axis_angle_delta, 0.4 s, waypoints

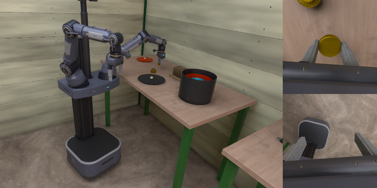R 521 -139 245, -1 0 -100, 34 -94 0, 105. L 182 748 76, 0 0 -100, -90 44 0, 46. Base. Camera 1390 -853 681, -60 67 -44, 72 69 6

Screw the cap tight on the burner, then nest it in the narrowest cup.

right position: 0.1 0.0 0.0
left position: 0.0 0.0 0.0; rotation: 0.54 -0.23 0.81 0.1; gripper: 3.6
base: 11.0 -5.4 9.4
